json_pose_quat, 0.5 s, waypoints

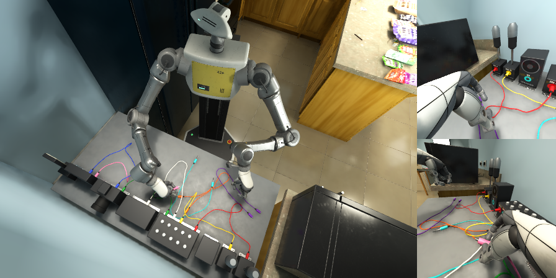R 635 -94 95, -33 38 -86, 74 67 1, 0, tips 18 42 122, 19 64 123, 7 48 68, -11 47 60. L 600 239 164, 26 -27 -93, -71 -71 0, 10, tips 17 -32 122, 18 -70 123, 7 -47 80, -11 -43 71. Base. Camera 892 105 1229, -47 -6 -88, -20 98 4
{"right": {"position": [0.635, -0.094, 0.095], "rotation": [0.238, -0.392, -0.882, -0.109], "gripper": 0.000, "thumb": [0.018, 0.042, 0.122], "index": [0.019, 0.064, 0.123], "middle": [0.007, 0.048, 0.068], "ring": [-0.011, 0.047, 0.060]}, "left": {"position": [0.600, 0.239, 0.164], "rotation": [0.074, 0.907, -0.376, 0.177], "gripper": 0.010, "thumb": [0.017, -0.032, 0.122], "index": [0.018, -0.070, 0.123], "middle": [0.007, -0.047, 0.080], "ring": [-0.011, -0.043, 0.071]}, "base": [0.000, 0.000, 0.000]}

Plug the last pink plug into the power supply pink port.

{"right": {"position": [0.644, -0.134, 0.099], "rotation": [0.224, -0.600, -0.756, -0.135], "thumb": [0.021, 0.077, 0.098], "index": [0.028, 0.027, 0.094]}, "left": {"thumb": [0.017, -0.033, 0.122], "ring": [-0.011, -0.043, 0.070]}}
